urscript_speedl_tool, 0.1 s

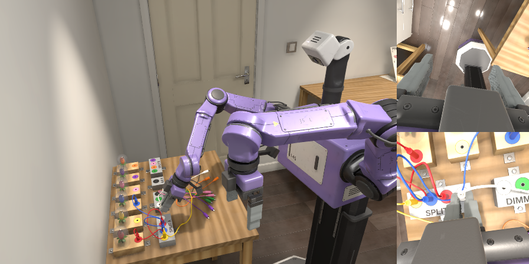R -180 801 882, -53 84 -12, -22 0 97, 10. L 78 501 534, 0 100 0, -36 0 93, 94. Base. Camera 882, -3 47 88, 100 6 0

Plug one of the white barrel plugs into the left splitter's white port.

speedl(in_tool([-0.001, -0.007, 0.008, 0.00, 0.00, 0.00]), a=5) # right
rq_move(254) # right
speedl(in_tool([0.000, 0.000, 0.000, 0.00, 0.00, 0.00]), a=5) # left
rq_move(0) # left
set_base([0.000, 0.000, 0.00])
